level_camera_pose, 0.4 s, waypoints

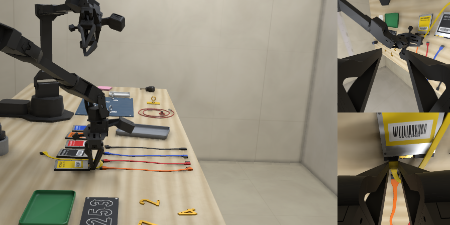R -187 456 1187, 2 100 2, -17 -1 98, 13. L -241 138 1327, 8 65 -76, -2 76 65, 37. Camera 468, 1 23 97, 100 -6 0
R453614547502600502483499598013 L440534582508565424498576565037

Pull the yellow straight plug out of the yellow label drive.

R453614547501600501483499599003 L440535582508565424498576565037
